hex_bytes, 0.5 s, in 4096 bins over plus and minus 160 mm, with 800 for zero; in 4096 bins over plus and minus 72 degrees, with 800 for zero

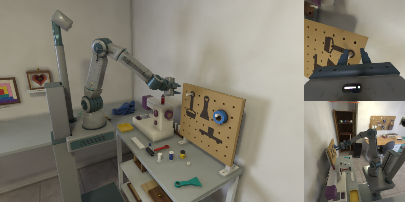R 178 273 1082, 71 34 62, 4 -90 44, 38. Base. Camera 722, 0 31 95, 100 -1 0

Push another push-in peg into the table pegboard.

BA59BAB46A4D9867D3A89800800800
